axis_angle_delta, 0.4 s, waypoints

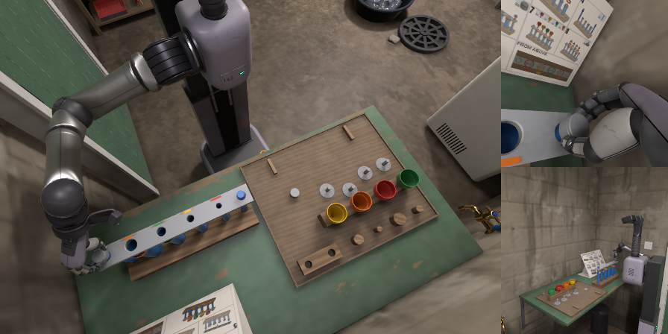R 409 -524 228, 2 1 -100, 68 -73 1, 23, tips 13 21 104, 20 57 105, 5 56 105, -8 36 47. Base. Camera 616 -201 869, -33 15 -93, 49 87 -3

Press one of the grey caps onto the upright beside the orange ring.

position: -0.1 0.0 -1.2; gripper: 0.9; thumb: 0.2 1.8 -0.6; index: -0.1 -1.0 -0.3; middle: 0.0 -0.8 -0.3; ring: 0.0 -0.1 0.1
base: 0.0 0.0 0.0
